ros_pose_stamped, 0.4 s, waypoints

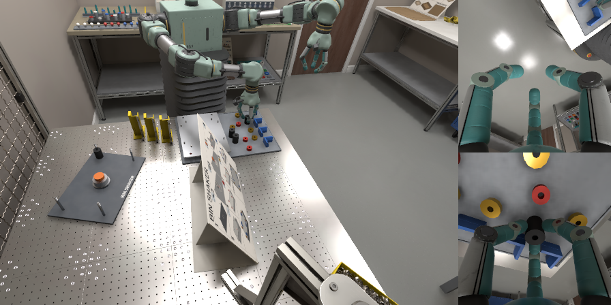R 486 117 41, 0 0 -100, -95 30 0, 25, tips 0 -20 147, 18 10 147, -18 10 147. L 556 366 295, 0 0 -100, -35 -94 0, 37, tips 0 27 146, 23 -13 147, -23 -13 146. Base. Camera 1354 -430 767, -64 34 -69, 42 91 6
right_pose: {position: {x: 0.4860, y: 0.1175, z: 0.0412}, orientation: {x: -0.590, y: 0.808, z: 0.000, w: 0.000}}
right_gripper: {position: 0.0254}
right_thumb: {thumb_x: 0.0000, thumb_y: -0.0201, thumb_z: 0.1467}
right_index: {index_x: 0.0181, index_y: 0.0104, index_z: 0.1469}
right_middle: {middle_x: -0.0184, middle_y: 0.0105, middle_z: 0.1468}
left_pose: {position: {x: 0.5559, y: 0.3657, z: 0.2950}, orientation: {x: 0.984, y: -0.178, z: 0.000, w: 0.002}}
left_gripper: {position: 0.0371}
left_thumb: {thumb_x: 0.0000, thumb_y: 0.0265, thumb_z: 0.1462}
left_index: {index_x: 0.0229, index_y: -0.0133, index_z: 0.1467}
left_middle: {middle_x: -0.0230, middle_y: -0.0133, middle_z: 0.1462}
base: {forward: 0.0000, left: 0.0000, turn_left: 0.000}

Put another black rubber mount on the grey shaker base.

right_pose: {position: {x: 0.4861, y: 0.1174, z: 0.0413}, orientation: {x: -0.590, y: 0.808, z: 0.000, w: 0.000}}
right_gripper: {position: 0.0076}
right_thumb: {thumb_x: 0.0000, thumb_y: -0.0098, thumb_z: 0.1422}
right_index: {index_x: 0.0045, index_y: 0.0029, index_z: 0.1402}
right_middle: {middle_x: -0.0053, middle_y: 0.0030, middle_z: 0.1401}
left_pose: {position: {x: 0.5560, y: 0.3656, z: 0.2949}, orientation: {x: 0.984, y: -0.178, z: -0.001, w: 0.002}}
left_index: {index_x: 0.0224, index_y: -0.0127, index_z: 0.1465}
left_middle: {middle_x: -0.0230, middle_y: -0.0134, middle_z: 0.1462}
base: {forward: 0.0001, left: 0.0001, turn_left: 0.000}
